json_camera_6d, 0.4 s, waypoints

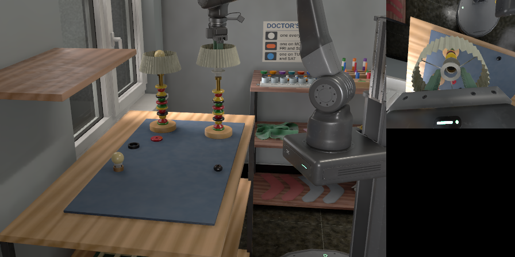R 96 -271 1837, 3 94 34, 18 33 -93, 49. Base. Camera 699, -2 -94 -34
{"arm": {"position": [0.096, -0.271, 1.837], "rotation": [0.983, -0.086, 0.163, 0.182, 0.331, -0.926], "gripper": 0.049}, "base": [0.000, 0.000, 0.000]}

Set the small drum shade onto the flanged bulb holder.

{"arm": {"position": [0.095, -0.270, 1.837], "rotation": [0.983, -0.090, 0.161, 0.182, 0.330, -0.926], "gripper": 0.047}, "base": [0.000, 0.000, 0.000]}
